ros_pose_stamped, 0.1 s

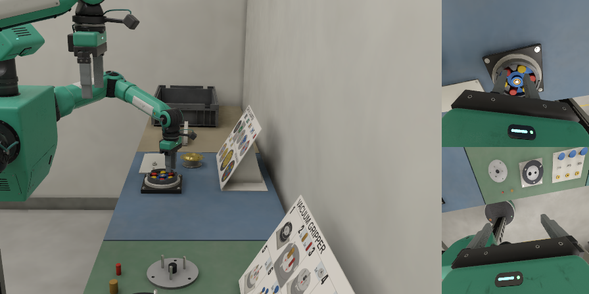R 393 -369 548, 0 0 -100, 0 -100 0, 110. L 524 364 83, -1 -1 -100, -39 -92 1, 36. Base. Camera 613 -1372 743, 6 95 -31, 100 -5 3
right_pose: {position: {x: 0.3926, y: -0.3691, z: 0.5485}, orientation: {x: -1.000, y: 0.000, z: 0.001, w: 0.001}}
right_gripper: {position: 0.1100}
left_pose: {position: {x: 0.5241, y: 0.3640, z: 0.0832}, orientation: {x: 0.980, y: -0.198, z: -0.003, w: 0.003}}
left_gripper: {position: 0.0361}
base: {forward: 0.0000, left: 0.0000, turn_left: 0.000}

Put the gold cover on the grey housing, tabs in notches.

right_pose: {position: {x: 0.3929, y: -0.3683, z: 0.5486}, orientation: {x: -1.000, y: 0.000, z: 0.001, w: 0.001}}
left_pose: {position: {x: 0.5321, y: 0.3903, z: 0.0852}, orientation: {x: 0.993, y: -0.120, z: -0.003, w: 0.004}}
left_gripper: {position: 0.0761}
